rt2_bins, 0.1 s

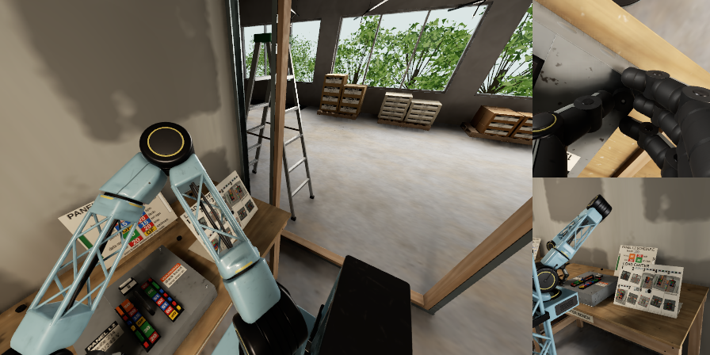R 362 291 115, 0 0 -100, -51 86 -1, 19, tips 0 -19 175, 30 9 175, 0 22 178, -30 9 175. Base. Camera -12 128 837, 44 -70 -56, -84 -53 0

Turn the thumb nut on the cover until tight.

0 128 128 128 127 128 92 248 128 127 128 128 128 128 128 129 128 128 128 128 128 128 128
